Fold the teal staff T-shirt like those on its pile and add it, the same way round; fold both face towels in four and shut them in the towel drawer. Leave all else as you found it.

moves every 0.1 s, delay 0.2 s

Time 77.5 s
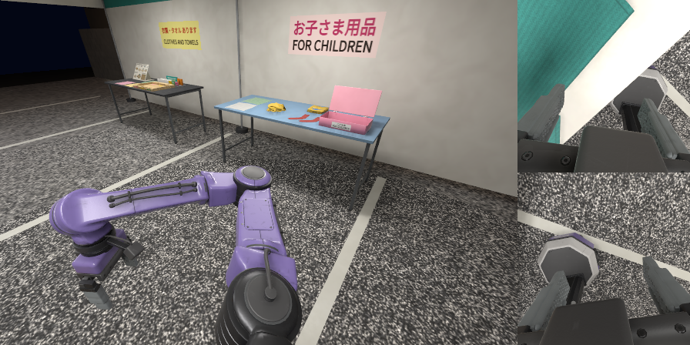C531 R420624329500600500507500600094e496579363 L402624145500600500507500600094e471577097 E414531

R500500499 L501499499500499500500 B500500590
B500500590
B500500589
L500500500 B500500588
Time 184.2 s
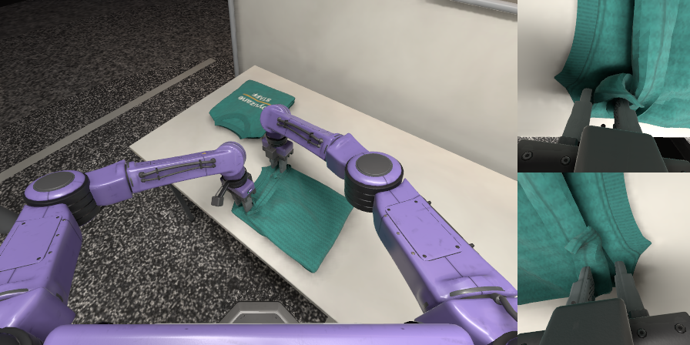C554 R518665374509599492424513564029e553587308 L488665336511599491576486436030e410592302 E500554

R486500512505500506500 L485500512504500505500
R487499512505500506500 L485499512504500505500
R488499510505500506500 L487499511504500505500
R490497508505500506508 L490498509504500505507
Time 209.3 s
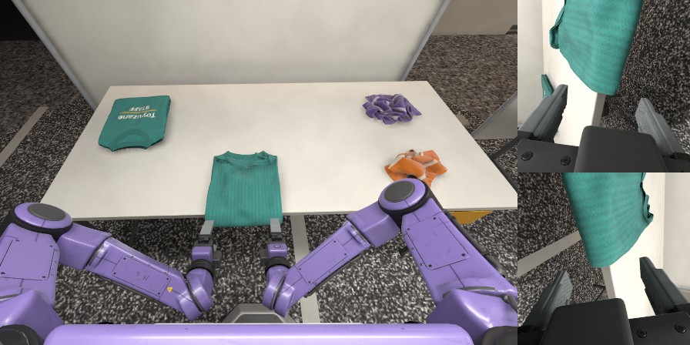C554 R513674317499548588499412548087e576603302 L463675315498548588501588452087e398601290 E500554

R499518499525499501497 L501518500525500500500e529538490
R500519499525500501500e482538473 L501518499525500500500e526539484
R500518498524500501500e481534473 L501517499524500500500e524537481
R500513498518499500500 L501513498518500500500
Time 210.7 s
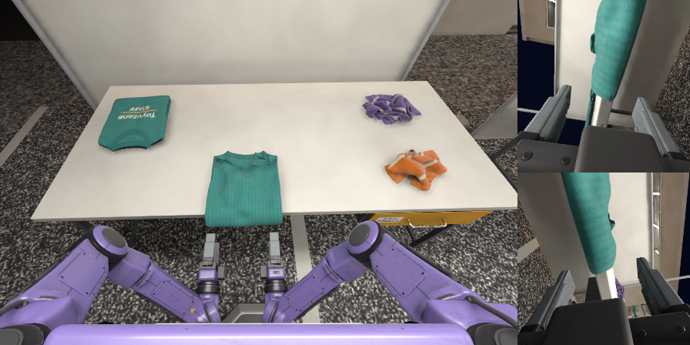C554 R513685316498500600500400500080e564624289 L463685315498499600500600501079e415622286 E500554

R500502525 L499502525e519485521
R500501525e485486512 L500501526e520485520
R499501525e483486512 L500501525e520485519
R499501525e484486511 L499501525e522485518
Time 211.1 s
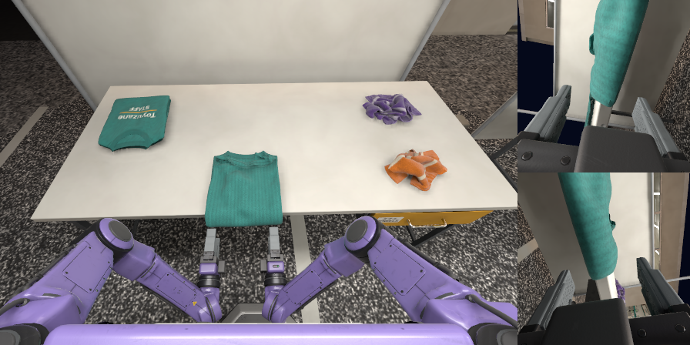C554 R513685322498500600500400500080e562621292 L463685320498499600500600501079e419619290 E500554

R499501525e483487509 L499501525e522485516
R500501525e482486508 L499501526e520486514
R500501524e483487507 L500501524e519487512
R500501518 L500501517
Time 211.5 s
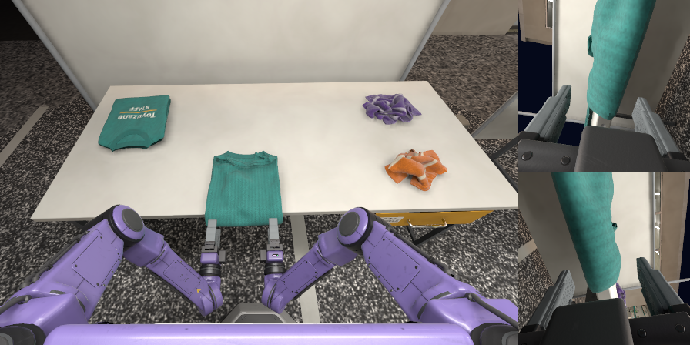C554 R512686329498500600500400500080e557617295 L462686328498499600500600501079e426614295 E500554

L500500510
L500500504
hold
hold
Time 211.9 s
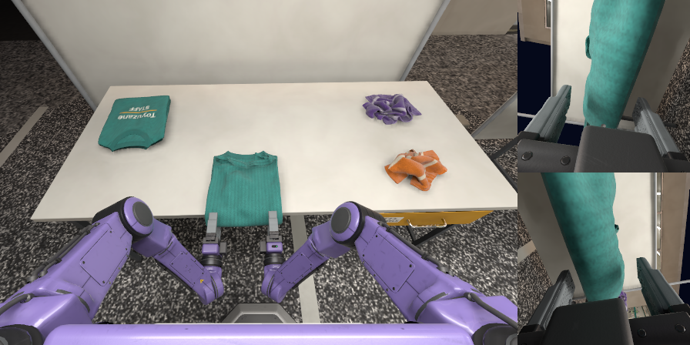C554 R512686336498500600500400500080e553614297 L462686334498499600500600501079e430611298 E500554

R500499500500500500485 L500500500500500500486
R500499500500500500472 L500499500500500500473
R500498499
R500497499500500500488 L500497499500500500488
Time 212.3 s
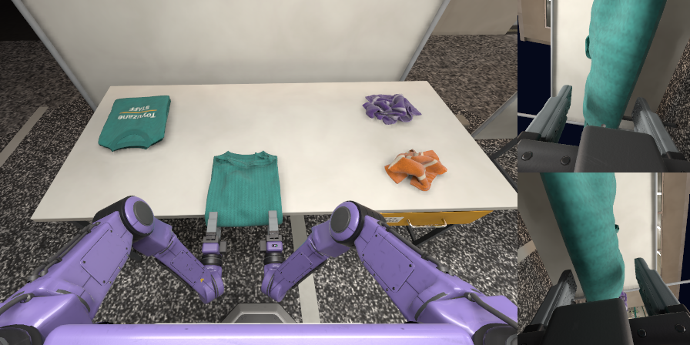C554 R512686336498500600500400500059e553614297 L462686335498499600500600501061e431611298 E500554

R500497499 L500497499
R500497499500500500490 L500496498500500500490
R500497499
R500497499500500500490 L500497499500500500490
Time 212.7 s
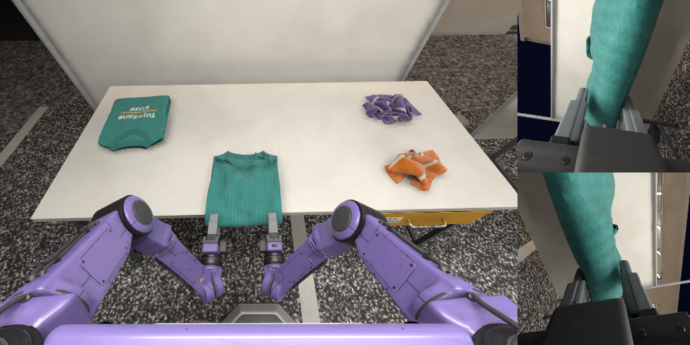C554 R512685336498500600500400500030e553613297 L462685335498500600500600500029e430611299 E500554

R500497499 L500497499
R500497498 L500497499
hold
hold
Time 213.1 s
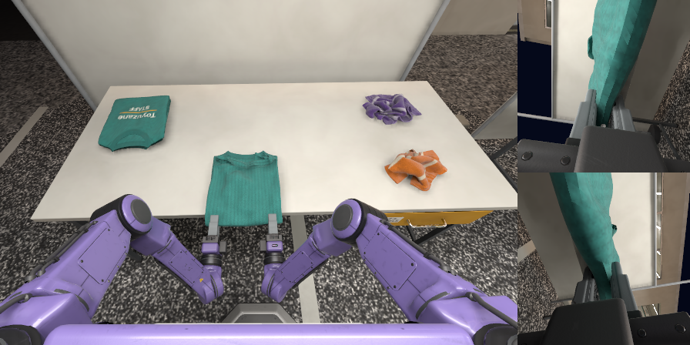C554 R512684335498500600500400500020e554613298 L462684334498500600500600500020e430610299 E500554

hold
R500500500500500500490 L500500500500500500490
R500500500500500500490 L500500500500500500490
R500499500500500500494 L500499500500500500494
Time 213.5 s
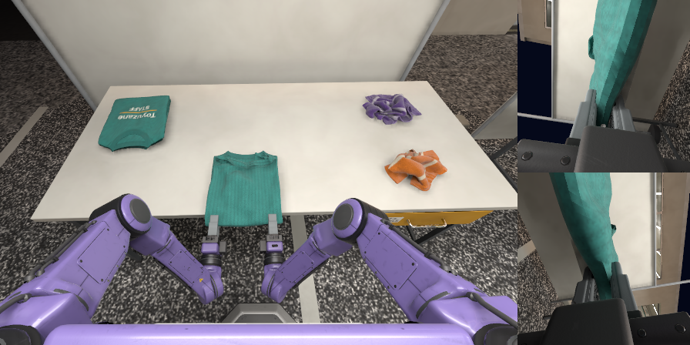C554 R512684335498500600500400500018e554612298 L462684334498500600500600500019e429610299 E500554

R500499500500500500494 L500499499500500500494
R500499500500500500495 L500499499500500500495
R500500500500500500495 L500500500500500500495
L500500500500500500495
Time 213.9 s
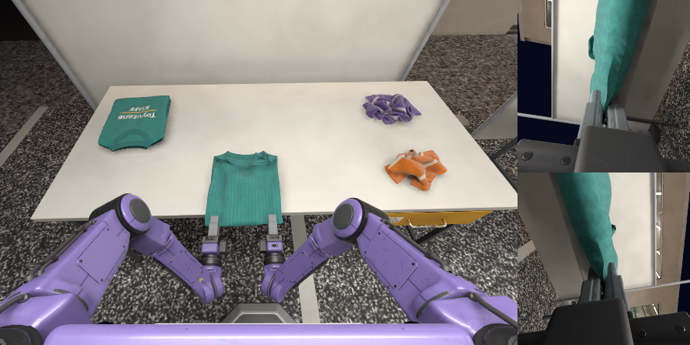C554 R512684335498500600500400500009e554612298 L462684334498500600500600500009e429610299 E500554

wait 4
R500494501496500500500 L500494501495500500500
R500489502491500500500 L500489502491500499500
R500483503487500500500 L500483503487500499500
R500481503486500500500 L500481503486500499500
R500479504486500499500 L500479504485500500500
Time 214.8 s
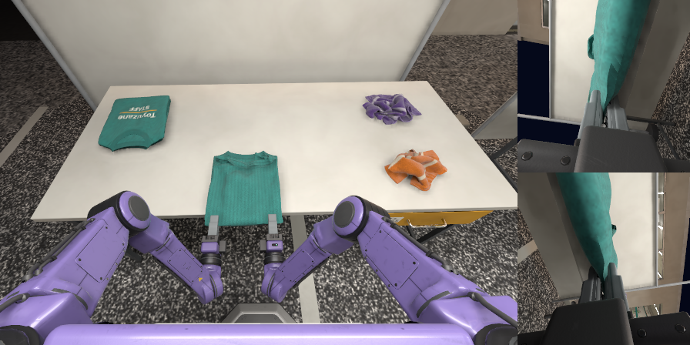C554 R512683335498503600500400503008e554610300 L462683334498503600500600497009e429607301 E500554

R500478504485501499500 L500478504485500500500
R500476504485501499500 L500476504485500500500
R500475504485500500500 L500475505485500500500
R500474505483500500500 L500474505484500500500
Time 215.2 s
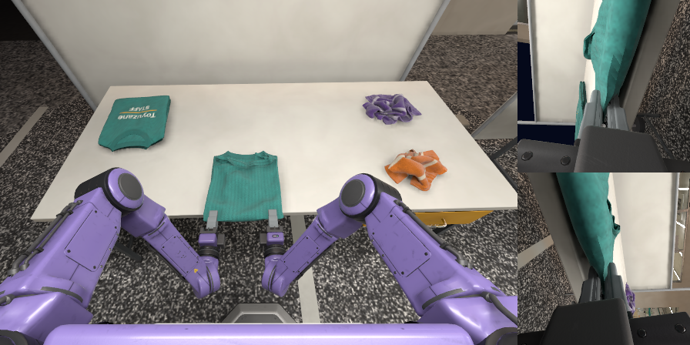C554 R512677336498518598500402518008e556598306 L462677335498519598501598481009e429594306 E500554

R501473506482500500500 L499473506482500500500
R500472507480500499500 L499472506481500500500
R500470506480500499500 L499470506480500500500
R500469507480500499500e521443499 L500469507480500500500
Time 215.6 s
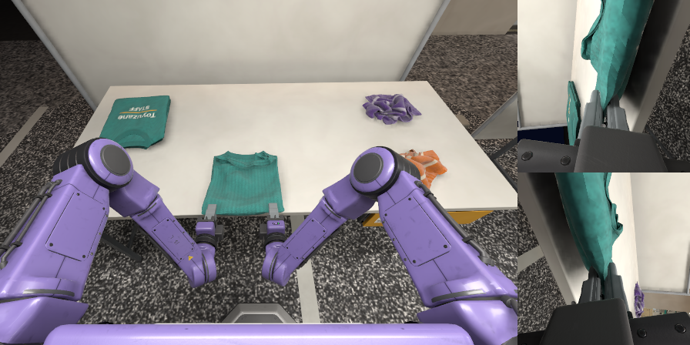C554 R512669338498535594499406535008e558582310 L462669337498535594501594465009e430577310 E500554

R500467507480500500500 L500468507479500500500
R500466508479500500500 L500467507479500499500
R500466508479500500500 L500466507479500499500
R499466508479500500500 L500466507479500499500
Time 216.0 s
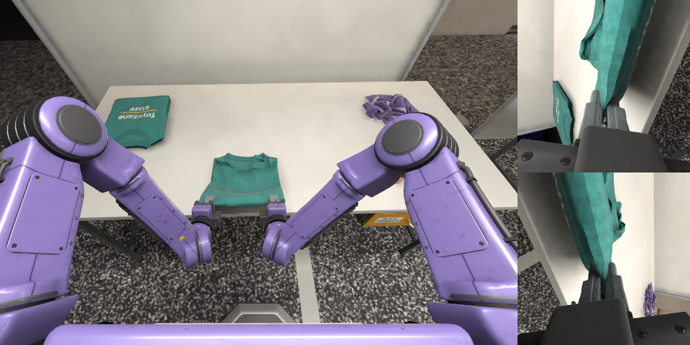C554 R512660340499554584499416554008e563565310 L462659339498554584501584446009e430554307 E500554

R498465508479500500500 L500466508479500499500
R498465508480500500500 L501466508479500500500
R499465508480500500500 L501466508479500499500
R500466508481500500500e520475485 L501466507480500499500
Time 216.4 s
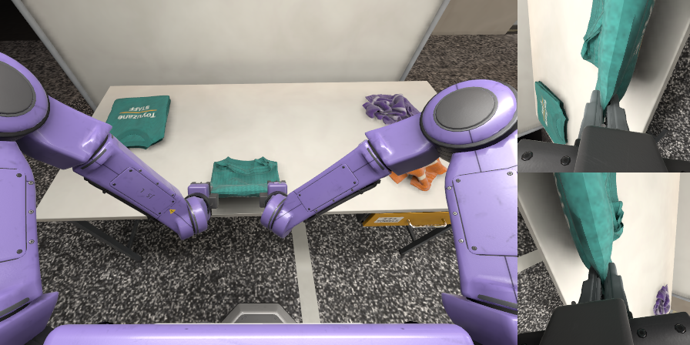C554 R512649343499571571499429571008e571549306 L462649342498571571501571429008e428534298 E500554

R500466509482500500500 L501467507482500499500
R499470508485499500500 L501469507485500499500e554466462
R499472508487499500500 L503470510489500499500e534477471
R500475507488500500500 L504472511490500499500e494489485
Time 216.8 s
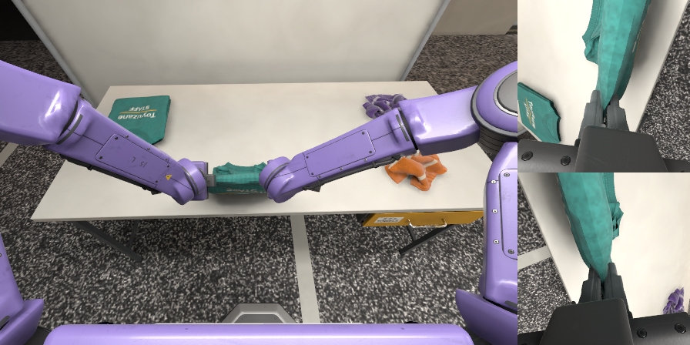C554 R512639346500584555499445584008e577540301 L461639344498584554501554416008e435519286 E500554

R500473508487500500500 L503472511489500499500e453501498
R499470509486500500500 L500471509486500499500e431510505
R498468510485500500500 L499470507483500498500e432515507
R499467509484500499500 L499468506483500498500e446517507
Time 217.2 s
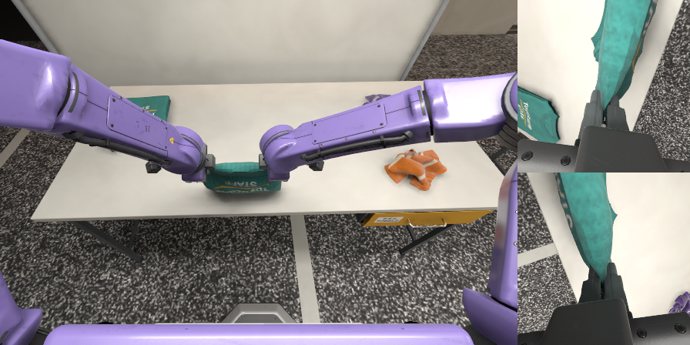C554 R512630348499590543498457590008e579537299 L462630348498590544502544410008e438513280 E500554

R500468507484500499500 L500468506483501499500e463515506
R501468506484500500500 L501468505483501499500e476514507
R500469505484500500500 L501469504483501500500e486512507
R500471504484500500500 L500471503484500499500
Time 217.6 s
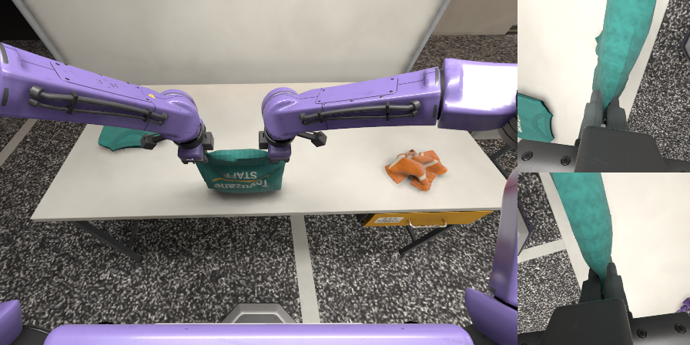C554 R512619351500596526498474596008e581537299 L462619350499596527502527404008e419518282 E500554

R499473502487500500500 L500473502487500499500
R499474500490500500500 L500474500490500499500
R500475498492500500500 L500475499492500500500
R500476498493500500500 L500475498494500500500
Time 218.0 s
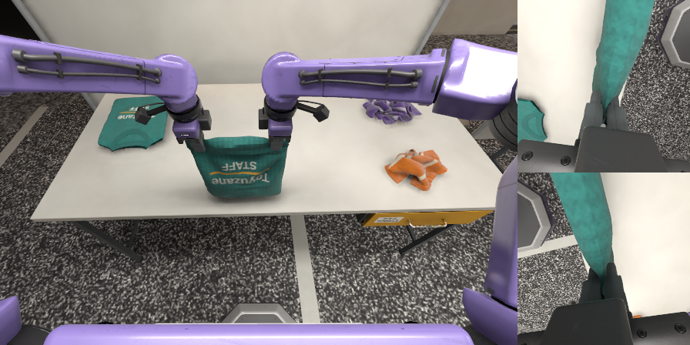C554 R512611353500599512498488599008e579537299 L462611351500599513502513401008e417520283 E500554

R501477497494500500500 L501477498494500500500
R500478497494500500500 L500478497494500500500
R500479497494500500500 L500479497494500500500
R500480496493500500500 L500480496494500500500
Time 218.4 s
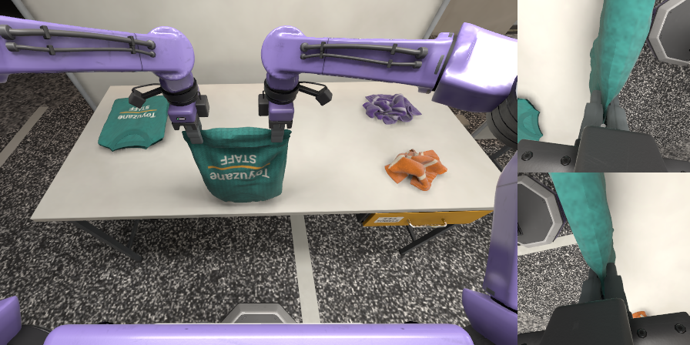C554 R512603352500600505498495600008e577535299 L462603351500600505502505400008e417520283 E500554

R500480495494500500500 L500481494494500500500
R500482494494500500500 L501482494494500500500
R500487495 L500487495495500500500
hold
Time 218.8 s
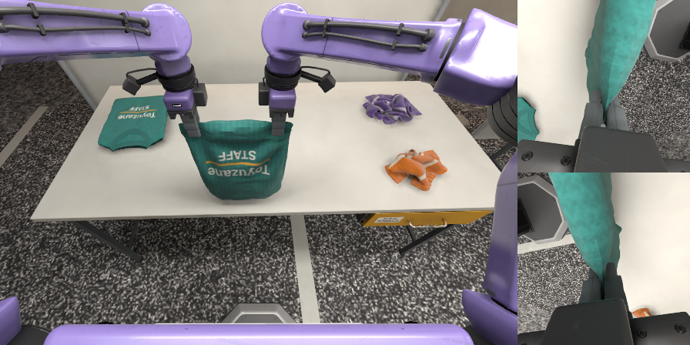C554 R512597351500600499498501600008e576534298 L462597350500600499502499400008e418519283 E500554

hold
L500500499
hold
hold
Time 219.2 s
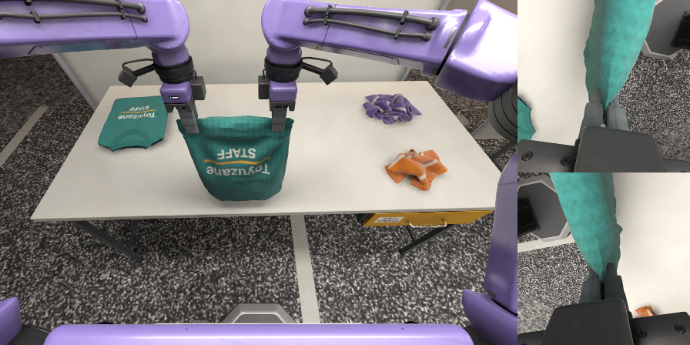C554 R512594350500600496498504600008e575533297 L462594349500600495502495400008e419519283 E500554

hold
R500500499
hold
hold
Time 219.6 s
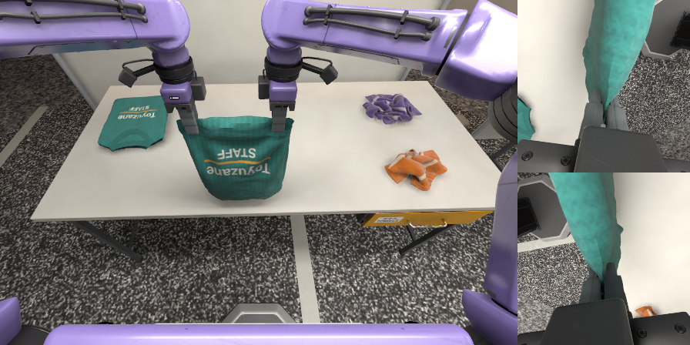C554 R512594350500600495498505600008e575533297 L462594349500600495502495400008e419519283 E500554

hold
hold
hold
hold
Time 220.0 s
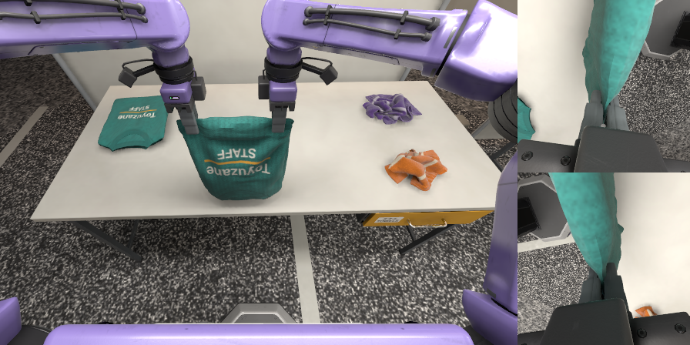C554 R512594350500600495498505600008e575533297 L462594349500600495502495400008e419519282 E500554

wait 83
R501499494499500500500 L500499495
R501499489e507499498 L501499490499501500500
R501499482499501500500e510497496 L501499484
R501498478498501500500 L501498480499502500500
R502499474498502500500 L501498477
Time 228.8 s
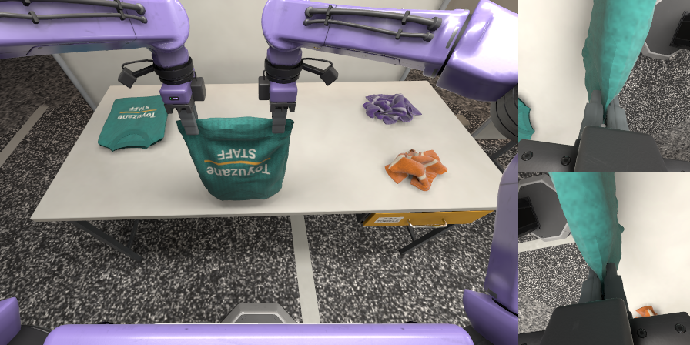C554 R512594349500600495498505600008e576532297 L462594348500600495502495400008e418518282 E500554

R502498471 L501498475498502500500
R502499469498502499500 L501499473
R502498468498502499500 L502499472498502500500
R502499468497502500500 L502499471498502500500
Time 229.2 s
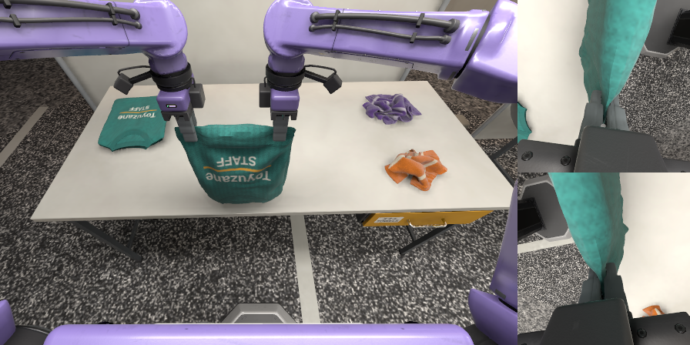C554 R512594342500600494500506600008e579531295 L462594342500600495500495400008e416516278 E500554

R502498467497502500500e513493490 L502498471498502500500e489496486
R501499468e513494490 L502498471498502500500
R501498469498502500500e511494490 L501498472498502500500
R501499471498502500500e510494490 L501498474498502500500
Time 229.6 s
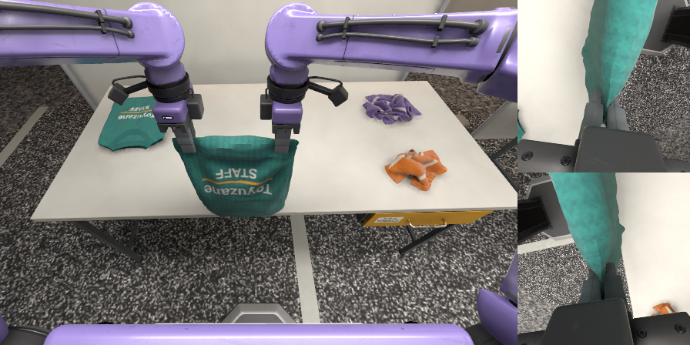C554 R513593332500600493502507600008e583527291 L463593333500600493498493400008e414514273 E500554

R501498473498502500500e509494491 L501499476498502500500
R501499476e508495492 L501499479498502500500
R501499480498501500500e506496493 L501499482
R501499486e504497495 L501499488
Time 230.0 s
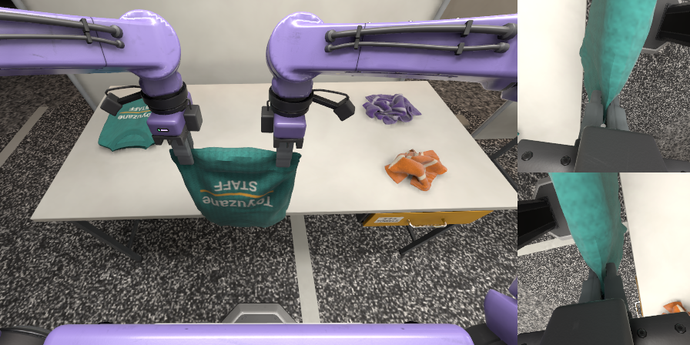C554 R513593323500600491504509600008e586526288 L463593325500600492496492400008e410513269 E500554

Re502499497 L500499493
L500500497
R500500499
hold
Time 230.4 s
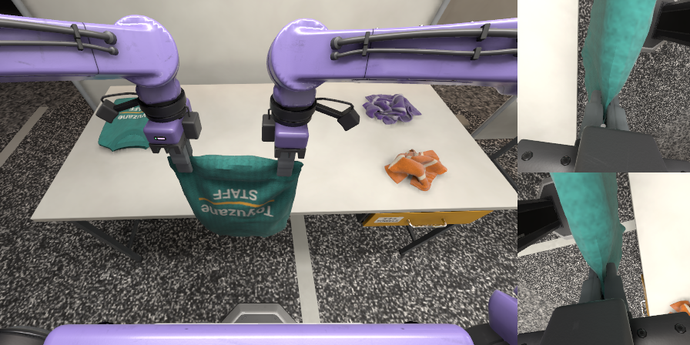C554 R513593318500600490505510599008e588524286 L464593320500600491495491401008e409513267 E500554

hold
hold
R500500500500501500500
hold
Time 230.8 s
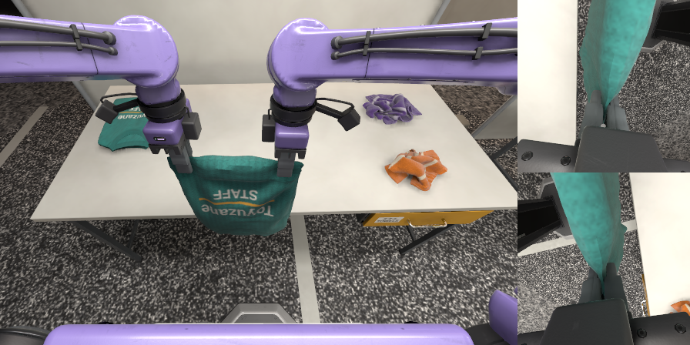C554 R513593318500599490505510599008e588524286 L464593320500600491495491401008e409513267 E500554

B500500504
B500500511
B500500521
B500500531
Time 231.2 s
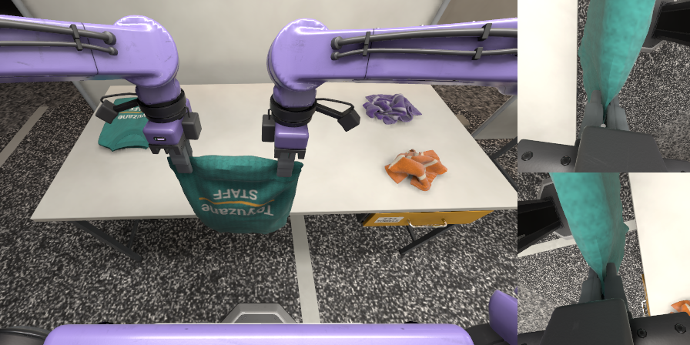C554 R513593318500600490505510599008e588524286 L464593320500600491495491401008e409513267 E500554

L498500499 B500500541
B500500549
B500500556
R499499499500499500500 B500500563
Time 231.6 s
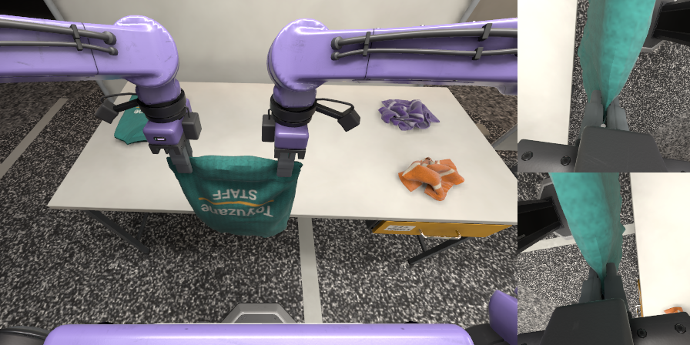C554 R513593318499600490505510599008e588524286 L463593320500600491495491401008e409513267 E500554

L499499499 B500500569
B500500574
R499500499 B500500579
L499500500500499500500 B500500583
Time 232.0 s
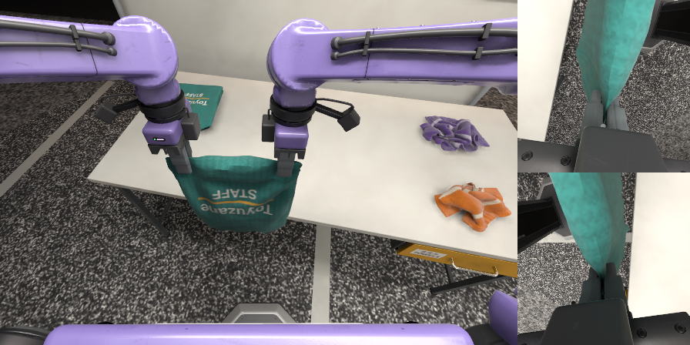C554 R513593318500600490505510599008e588524286 L463593320500600490495490401008e409513266 E500554

R499500500 B500500585
B500500586
L500499499 B500500587
L500499499 B500500587
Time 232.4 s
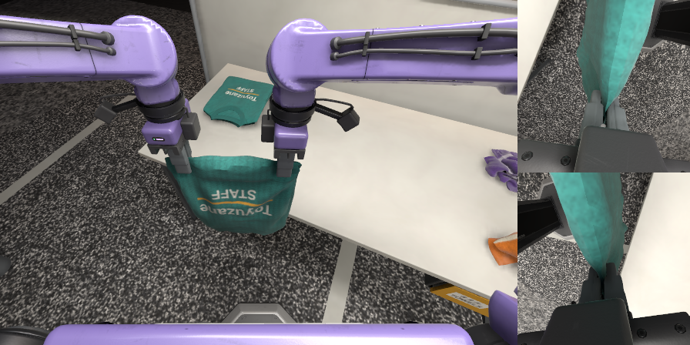C554 R513593318500600490505510599008e588524286 L463593320500600490495490401008e409513266 E500554

B500500585
R500499499500499500500 B500500582
B500500578
B500500573
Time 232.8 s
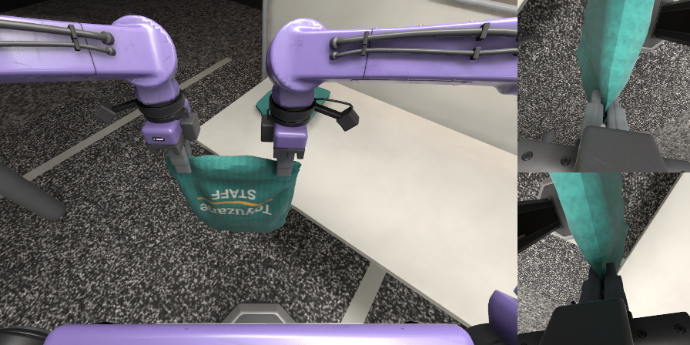C554 R513593318500600490505510599008e587524286 L463593320500600490495490401008e409513266 E500554

R501500499 B500500568
B500500561
B500500554
L501500500 B500500545
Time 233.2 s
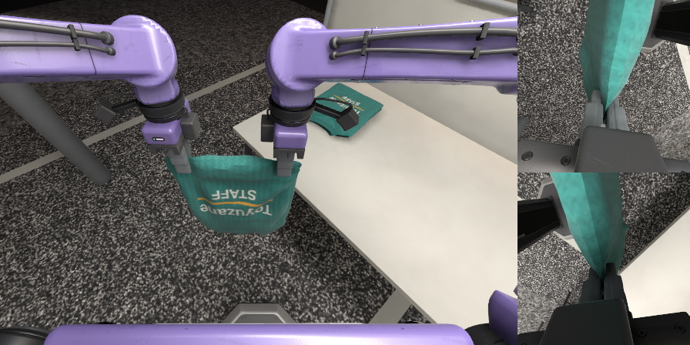C554 R513593318500600490505510599008e588524286 L463593320500600490495490401008e409513266 E500554

B500500537
B500500528
R502499500 B500500519
L501499500 B500500510
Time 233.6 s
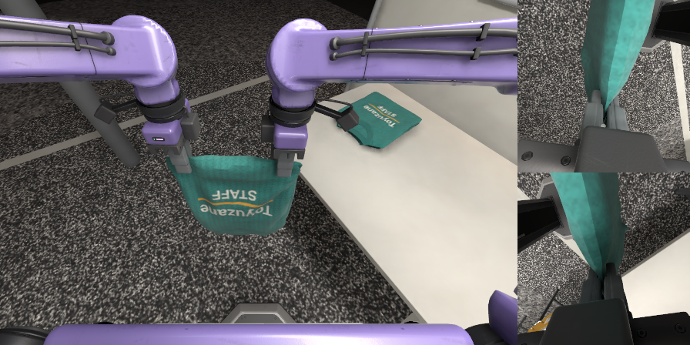C554 R513593318500600490505510599008e588524286 L463593320500600490495490401008e409513266 E500554

R502499500500500500500 L502499500 B504500503
B512500500
B524500499
B536500499
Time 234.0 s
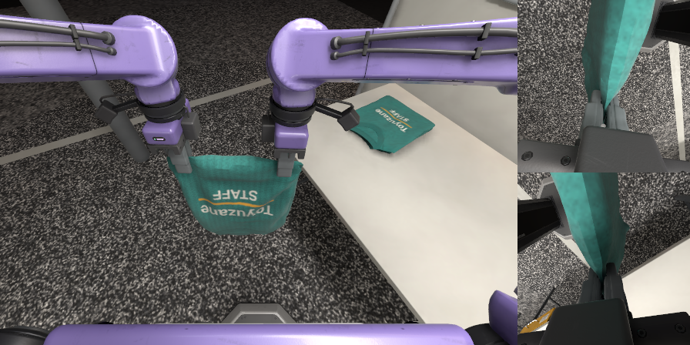C554 R513592318500600490505510599008e588524286 L463593320500600491495491401008e409513267 E500554

B546500499
R500502505 B555500500
B562500500
B567500500
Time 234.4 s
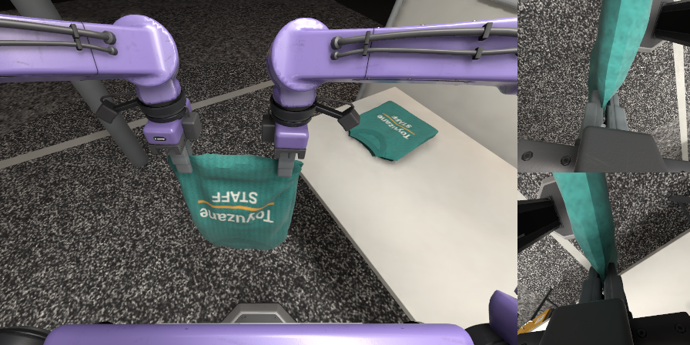C554 R513592318500600491505509599008e588524287 L464592320500600491495491401008e409513268 E500554

B570500500
B571500500
B569500500
B566500500
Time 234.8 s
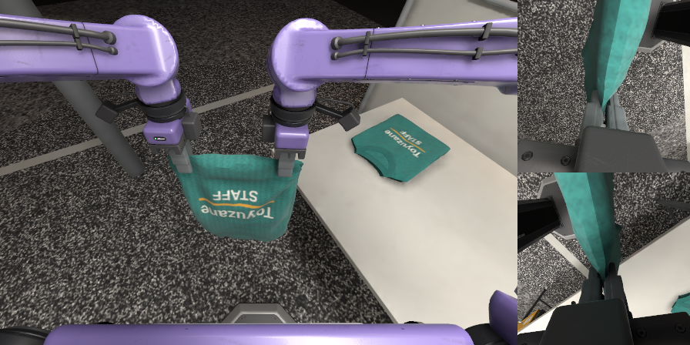C554 R514593318500600490505510599008e588524286 L464593320500600491495491401008e409513267 E500554

B561500500
B554500500
B544500500
B534500500
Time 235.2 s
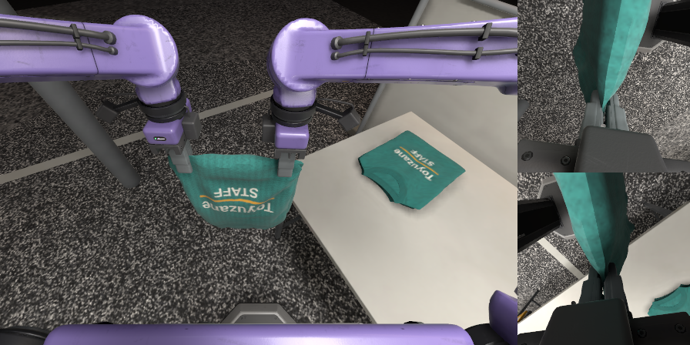C554 R514593317500599490505510599008e588524285 L464593320500600490495490401008e409513266 E500554

B522500500
B511500500
B504500496
B504500488
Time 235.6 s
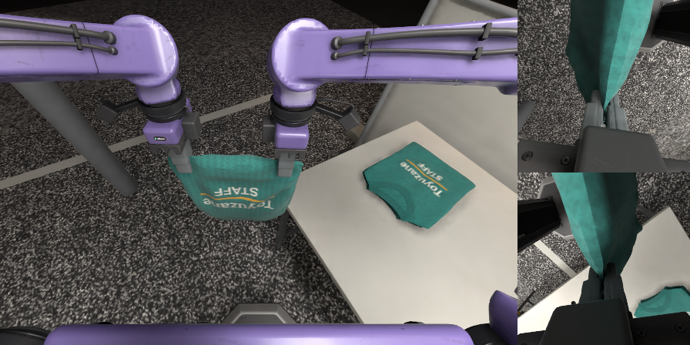C554 R514593317500599490505510599008e588524285 L464593320500599490495490401008e409513265 E500554

B508500477
B513500466
B517499456
R502501503 L502501504 B521499446
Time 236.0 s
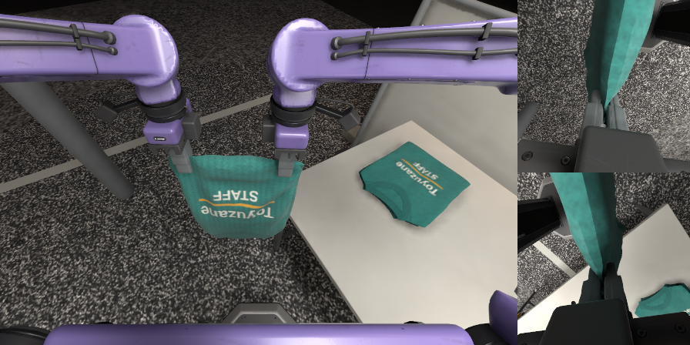C554 R514592318500600491505509599008e588524287 L464592321500600491495491401008e410513268 E500554

B524499439
B526498433
L501499499500501500500 B528498426
R502500500500501500500 L501500500 B530498421
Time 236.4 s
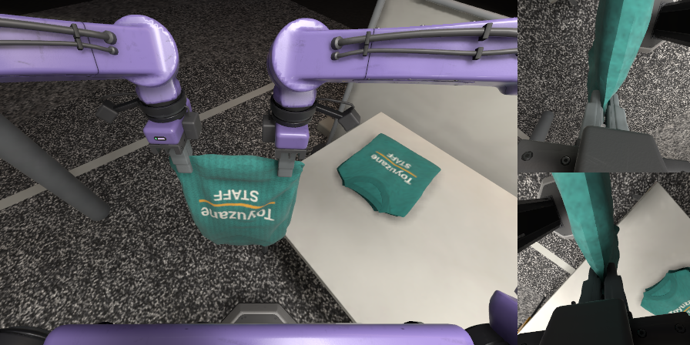C554 R514593318500600490505510599008e590524285 L464593320500600490495490401008e411513271 E500554

B532498419
B533497415
B533497414
B532497416
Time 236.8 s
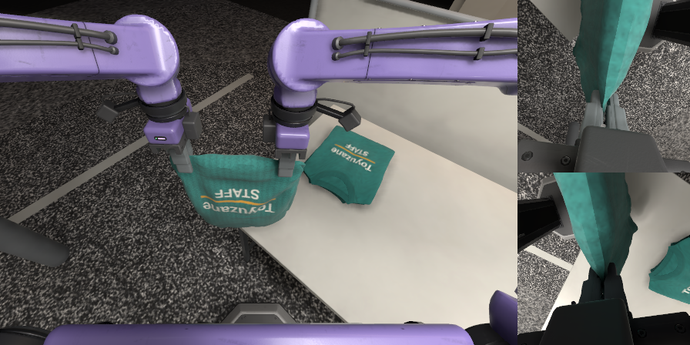C554 R514593318500600490505510599008e588524286 L464593320500600490495490401008e410513267 E500554

B531497420
B530497423
B528498428
B526498435
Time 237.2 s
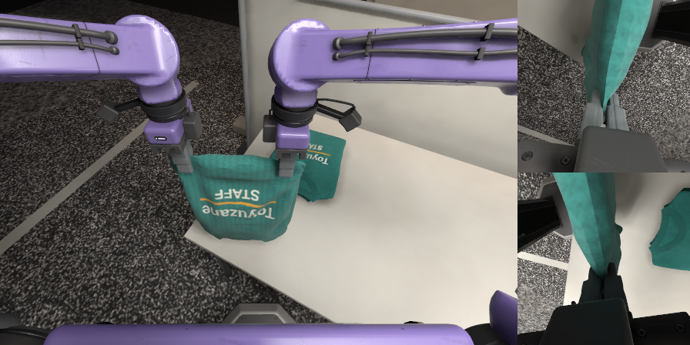C554 R514593317500600490505510599008e588524285 L464593320500600490495490401008e409513267 E500554

B523498441
B520499448
B517499458
R499499498 L499499498 B513499467
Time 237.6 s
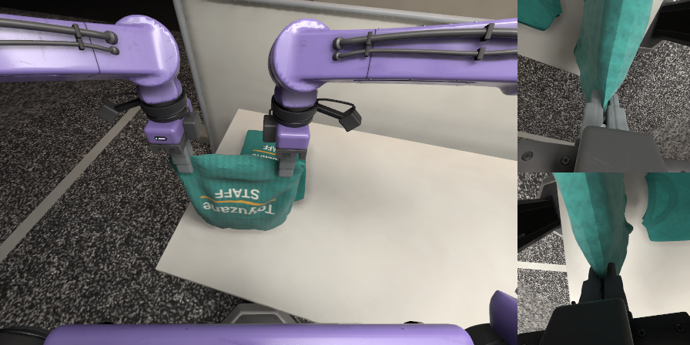C554 R514593317500600490505510599008e588524285 L464593320500600490495490401008e410513267 E500554

B509499476
R498499499 B504499487
L498499498 B506499496
B516499500
